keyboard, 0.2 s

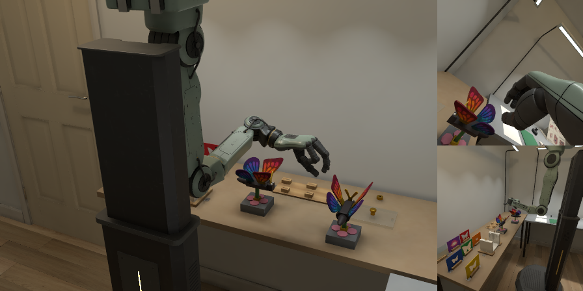R 306 742 1395, 50 78 -37, 67 -62 -40, 20, tips 19 37 149, 31 76 150, 8 76 150, -13 48 80. Base. Camera 1015, -2 42 91, 100 4 0

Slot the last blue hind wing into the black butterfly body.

esc
